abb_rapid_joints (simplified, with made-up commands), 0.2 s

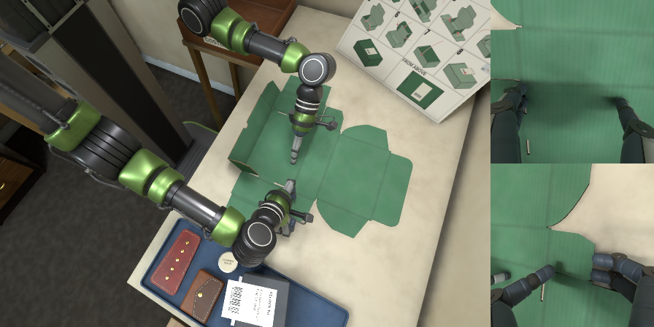R joints 3 22 59 58 -86 60, 627 -107 13, 25 33 -91, 26 -93 -27, 47, tips 0 -31 130, 12 34 132, -12 31 130. L joints -7 13 79 39 -82 93, 568 99 16, 11 1 -99, 2 -100 -1, 126, tips 0 75 145, 12 -75 147, -12 -74 147. Torso joints 718. Base. Camera 628 -261 706, -25 28 -93, 87 48 -9
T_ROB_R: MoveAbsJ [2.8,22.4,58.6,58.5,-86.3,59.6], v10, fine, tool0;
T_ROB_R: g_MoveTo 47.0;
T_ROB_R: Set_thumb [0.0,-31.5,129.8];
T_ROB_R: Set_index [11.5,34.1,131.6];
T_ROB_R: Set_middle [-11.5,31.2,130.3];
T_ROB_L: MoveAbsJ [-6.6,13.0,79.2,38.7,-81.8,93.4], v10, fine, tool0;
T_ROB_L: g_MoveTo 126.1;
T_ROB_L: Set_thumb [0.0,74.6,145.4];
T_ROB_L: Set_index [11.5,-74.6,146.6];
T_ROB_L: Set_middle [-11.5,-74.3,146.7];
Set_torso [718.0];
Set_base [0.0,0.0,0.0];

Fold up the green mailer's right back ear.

T_ROB_R: MoveAbsJ [3.1,19.1,61.9,64.4,-78.3,64.6], v150, fine, tool0;
T_ROB_R: g_MoveTo 32.7;
T_ROB_R: Set_thumb [0.0,-31.0,129.1];
T_ROB_R: Set_index [11.5,25.9,129.5];
T_ROB_R: Set_middle [-11.5,31.1,130.7];
T_ROB_L: MoveAbsJ [-6.4,12.9,77.1,39.6,-80.9,91.7], v50, fine, tool0;
T_ROB_L: g_MoveTo 117.2;
T_ROB_L: Set_thumb [0.0,71.1,146.9];
T_ROB_L: Set_index [11.5,-73.7,146.7];
T_ROB_L: Set_middle [-11.5,-51.0,153.3];
Set_torso [716.9];
Set_base [0.0,0.2,0.0];
